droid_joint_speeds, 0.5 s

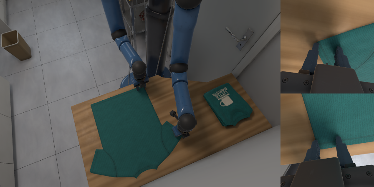R joints -55 5 100 0 -105 2, 301 98 20, 0 0 -100, 79 -61 0, 37. L joints 31 12 91 0 -103 21, 449 438 20, 0 0 -100, 79 -61 0, 37. Torso joints 692. Base. Camera 722 388 987, -35 -25 -90, -51 86 -4

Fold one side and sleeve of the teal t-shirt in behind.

[0.00, 0.00, -0.01, 0.00, 0.01, 0.00, 0.61, 0.00, 0.00, -0.02, 0.00, 0.02, 0.00, 0.61, 0.000, 0.000, 0.000, 0.000]
